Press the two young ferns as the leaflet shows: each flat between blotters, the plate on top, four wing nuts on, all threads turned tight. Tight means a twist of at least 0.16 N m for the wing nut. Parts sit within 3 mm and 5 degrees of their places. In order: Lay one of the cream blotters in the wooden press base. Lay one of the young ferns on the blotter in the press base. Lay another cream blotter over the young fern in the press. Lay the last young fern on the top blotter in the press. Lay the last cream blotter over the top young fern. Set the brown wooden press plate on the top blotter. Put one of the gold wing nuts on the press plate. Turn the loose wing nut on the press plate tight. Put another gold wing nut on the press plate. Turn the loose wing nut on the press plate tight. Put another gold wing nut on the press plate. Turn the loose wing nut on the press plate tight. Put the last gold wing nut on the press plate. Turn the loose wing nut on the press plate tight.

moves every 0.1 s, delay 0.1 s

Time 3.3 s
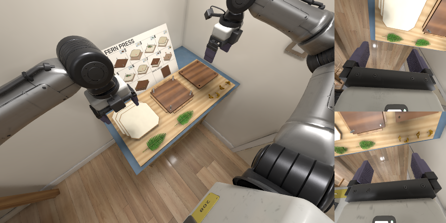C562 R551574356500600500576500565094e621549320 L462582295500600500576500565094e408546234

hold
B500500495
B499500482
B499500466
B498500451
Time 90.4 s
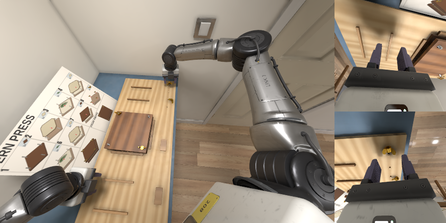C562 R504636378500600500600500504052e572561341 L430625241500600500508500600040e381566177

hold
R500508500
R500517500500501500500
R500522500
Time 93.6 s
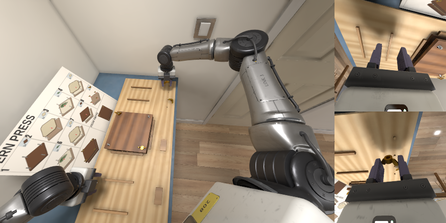C562 R495632363501598481600500503036e567561342 L430625241500600500508500600040e381566177

R475492457483500500500e482500500
R474492456483500500500
R474491456483501500500
R474491457483501500500
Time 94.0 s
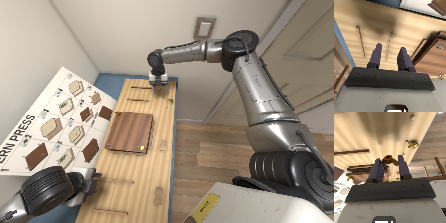C562 R486629347501592460600500503036e559563342 L430625241500600500508500600040e381566177

R475491457483500500500
R475492457484500499500e479508498
R474492457483501499500e478508497
R474492458483501500500e478510497
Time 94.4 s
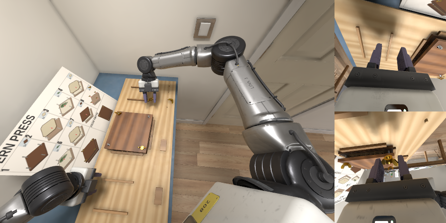C562 R473624326501577437600500502036e550566341 L430626241500600500508500600040e381566177

R474492458483501500500e480513496
R474492458484500500500e478514495
R474493457483500500500e479522494
R475494458483501500500e482534493
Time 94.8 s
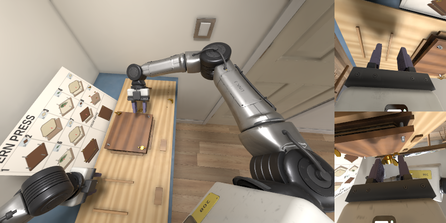C562 R464621310501562422600500502036e540573339 L430625241500600500508500600040e381566177

R476497460484501500500e483541490
R480507467487501500500e485540489
R485517476490500500500e487535488
R492520486494500500500e491525491
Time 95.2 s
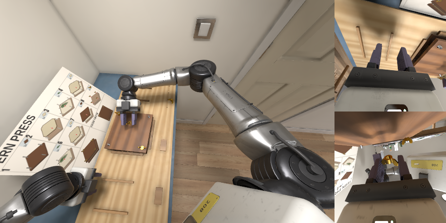C562 R454622295501544410600500501036e534589334 L430625241500600500508500600040e381566177

R496515493e496512495
R499509498e499505498
Re500500500
hold
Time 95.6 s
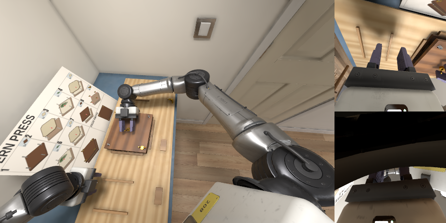C562 R453628292501541409600500501036e532593333 L430625241500600500508500600040e381566177

hold
R500502500
R500503500
R500504500
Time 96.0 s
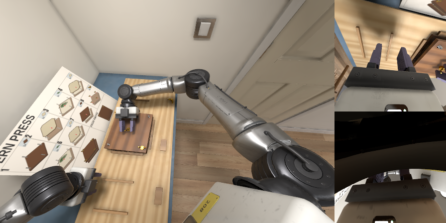C562 R453628292501541409600500501036e532593333 L430625241500600500508500600040e381566177

R500504500
R500504500
R500504500500500500514
hold
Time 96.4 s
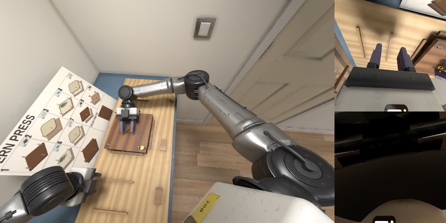C562 R453630292501541409600500501036e532594333 L430625241500600500508500600040e381566177

hold
R500500500
hold
hold
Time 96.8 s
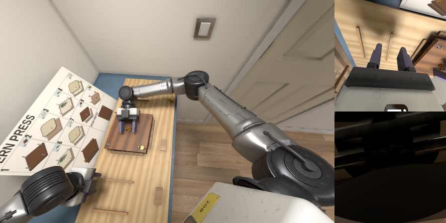C562 R453630292501541409600500501050e532594332 L430625241500600500508500600040e381566177

R500492500
R500485500500499501467
R500483501503494502500
R501485501507488502500
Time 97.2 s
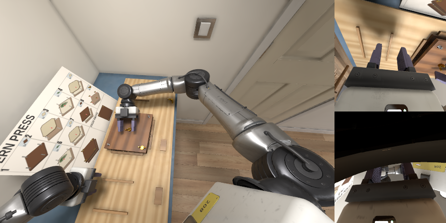C562 R453626292503543410600501504048e531591333 L431625241500600500508500600040e381566177

R502489500513479504500
R502495501517471506500
R502499502520466508500e468471489
R502501503521464510500
